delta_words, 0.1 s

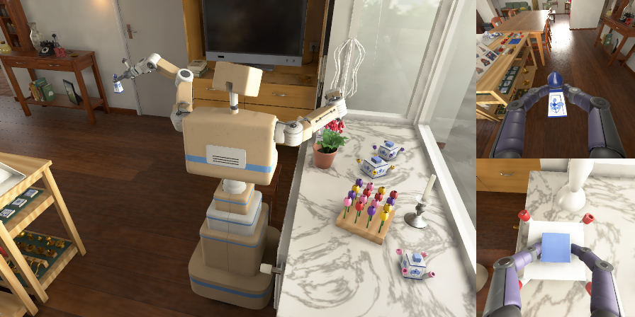R 564 962 1815, 16 82 55, 96 0 -27, 40, tips 0 -28 145, 0 28 146. L -748 678 1856, -87 43 23, 25 0 97, 16, tips 0 17 145, 0 -15 146. Base. Camera 1110, -1 56 83, 100 2 0

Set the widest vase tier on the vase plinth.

R right 0 tipaway 0 close 14t500505499i500492499 L right 0 close 15t500479491i500531483 B500500500
